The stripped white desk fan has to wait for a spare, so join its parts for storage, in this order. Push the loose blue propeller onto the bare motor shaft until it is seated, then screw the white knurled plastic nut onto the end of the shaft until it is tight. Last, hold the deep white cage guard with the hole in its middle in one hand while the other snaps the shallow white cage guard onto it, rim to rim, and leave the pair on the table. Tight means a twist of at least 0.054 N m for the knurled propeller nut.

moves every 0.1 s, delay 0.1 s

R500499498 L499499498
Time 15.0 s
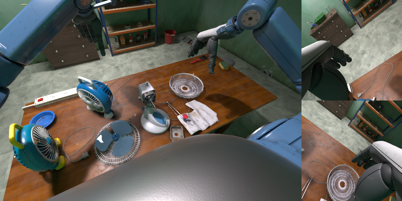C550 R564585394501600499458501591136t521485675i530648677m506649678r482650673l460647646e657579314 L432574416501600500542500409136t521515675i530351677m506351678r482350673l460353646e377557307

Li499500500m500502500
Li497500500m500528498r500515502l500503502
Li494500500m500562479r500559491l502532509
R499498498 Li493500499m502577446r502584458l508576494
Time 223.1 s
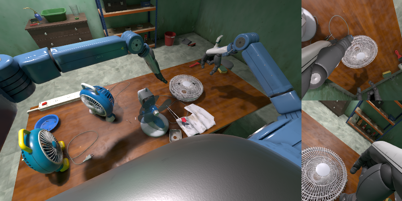C550 R600628436500600501453499588038t521525677i521608678m509562605r486557594l470556585e647602311 L528596418588512546511401506037t579352606i537301642m507286648r476298643l444326621e395551317

hold
hold
hold
hold
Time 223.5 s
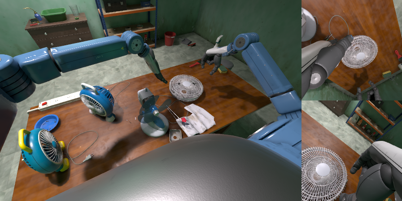C550 R600628436500600501453499588038t521525677i521608678m509562605r486557594l470556585e647602311 L528596418588512546511401506037t579352606i537301642m507286648r476298643l444326621e395551317

hold
hold
hold
hold
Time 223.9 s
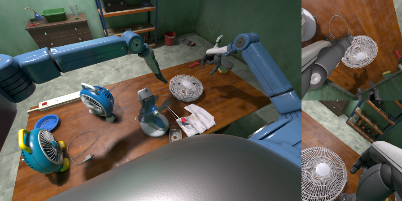C550 R600628436500600501453499588038t521525677i521608678m509562605r486557594l470556585e647602311 L528596418588512546511401506037t579352606i537301642m507286648r476298643l444326621e395551317

done
